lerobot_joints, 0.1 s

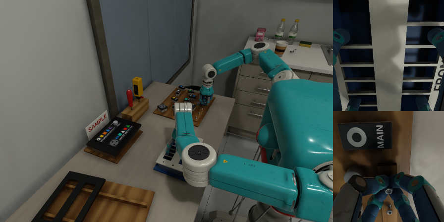R joints 45 92 -59 106 -89 70 86, 385 -486 33, 0 1 -100, -49 87 1, 1, tips 0 -7 122, 7 0 122, 0 7 122, -7 0 122. L joints 87 11 -76 71 -96 86 -69, 452 -48 57, -1 0 -100, -82 -57 0, 117, tips 0 65 123, 64 0 124, 0 -65 124, -65 0 124. Torso joints 400. Base. Camera 349 615 757, 20 -78 -59, -97 -25 0
{"right_j1.pos": 44.6, "right_j2.pos": 92.2, "right_j3.pos": -59.1, "right_j4.pos": 106.5, "right_j5.pos": -89.1, "right_j6.pos": 70.0, "right_j7.pos": 86.4, "right_grip.pos": 1, "right_thumb_x.pos": 0.0, "right_thumb_y.pos": -7.1, "right_thumb_z.pos": 122.2, "right_index_x.pos": 7.0, "right_index_y.pos": 0.0, "right_index_z.pos": 122.2, "right_middle_x.pos": 0.0, "right_middle_y.pos": 7.5, "right_middle_z.pos": 122.3, "right_ring_x.pos": -7.2, "right_ring_y.pos": 0.0, "right_ring_z.pos": 122.2, "left_j1.pos": 86.9, "left_j2.pos": 11.4, "left_j3.pos": -75.6, "left_j4.pos": 71.2, "left_j5.pos": -95.6, "left_j6.pos": 85.9, "left_j7.pos": -69.0, "left_grip.pos": 93, "left_thumb_x.pos": 0.0, "left_thumb_y.pos": 65.2, "left_thumb_z.pos": 123.3, "left_index_x.pos": 64.5, "left_index_y.pos": 0.0, "left_index_z.pos": 123.7, "left_middle_x.pos": 0.0, "left_middle_y.pos": -65.3, "left_middle_z.pos": 123.7, "left_ring_x.pos": -64.6, "left_ring_y.pos": 0.0, "left_ring_z.pos": 123.9, "t1.pos": 400.2, "forward.pos": 0.0, "left.pos": 0.0, "turn_left.pos": 0.0}

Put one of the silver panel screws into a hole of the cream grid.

{"right_j1.pos": 46.1, "right_j2.pos": 92.9, "right_j3.pos": -58.1, "right_j4.pos": 108.3, "right_j5.pos": -88.3, "right_j6.pos": 72.2, "right_j7.pos": 87.9, "right_grip.pos": 0, "right_thumb_x.pos": 0.0, "right_thumb_y.pos": -4.8, "right_thumb_z.pos": 121.0, "right_index_x.pos": 2.9, "right_index_y.pos": 0.0, "right_index_z.pos": 120.0, "right_middle_x.pos": 0.0, "right_middle_y.pos": 3.5, "right_middle_z.pos": 120.2, "right_ring_x.pos": -3.0, "right_ring_y.pos": 0.0, "right_ring_z.pos": 120.1, "left_j1.pos": 87.9, "left_j2.pos": 13.3, "left_j3.pos": -74.5, "left_j4.pos": 73.1, "left_j5.pos": -94.5, "left_j6.pos": 87.3, "left_j7.pos": -65.8, "left_grip.pos": 78, "left_thumb_x.pos": 0.0, "left_thumb_y.pos": 52.2, "left_thumb_z.pos": 123.3, "left_index_x.pos": 54.5, "left_index_y.pos": 0.0, "left_index_z.pos": 122.7, "left_middle_x.pos": 0.0, "left_middle_y.pos": -55.3, "left_middle_z.pos": 122.7, "left_ring_x.pos": -54.6, "left_ring_y.pos": 0.0, "left_ring_z.pos": 122.9, "t1.pos": 400.3, "forward.pos": 0.2, "left.pos": 0.0, "turn_left.pos": 0.0}
